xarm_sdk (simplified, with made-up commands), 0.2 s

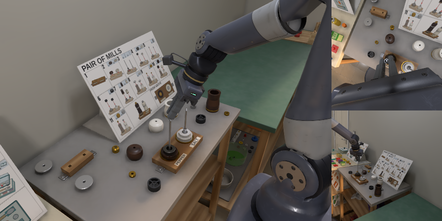R 427 -50 190, 34 30 -89, 64 -77 -1, 12. Base. Camera 95 489 648, 45 -68 -58, -83 -55 1
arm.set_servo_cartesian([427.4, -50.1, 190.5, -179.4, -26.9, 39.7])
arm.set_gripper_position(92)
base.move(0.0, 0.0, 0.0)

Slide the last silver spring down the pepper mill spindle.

arm.set_servo_cartesian([427.3, -50.7, 178.8, -179.4, -26.9, 39.7])
arm.set_gripper_position(0)
base.move(-0.2, 0.0, 0.0)
